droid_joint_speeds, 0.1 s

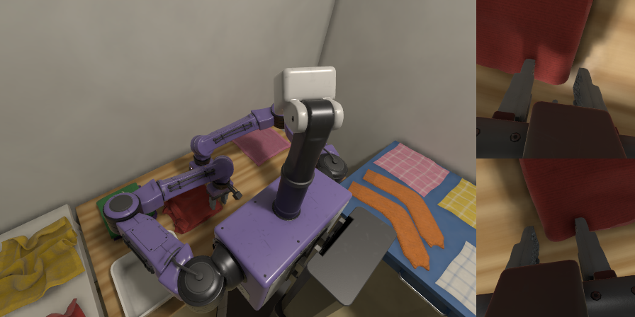R joints 98 24 73 97 -59 -79 -82, 482 -11 45, 2 16 -99, 9 98 16, 42. L joints 91 17 81 114 -57 -111 129, 344 2 44, 1 15 -99, -8 -99 -15, 45. Torso joints 643. Base. Camera -85 285 865, 50 -46 -73, -67 -75 1

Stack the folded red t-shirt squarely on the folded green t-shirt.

[-0.34, 0.00, 0.08, -0.03, -0.35, 0.04, 0.05, 0.55, -0.25, -0.01, -0.12, -0.05, -0.35, 0.11, -0.06, 0.52, 0.062, 0.000, 0.000, 0.00]
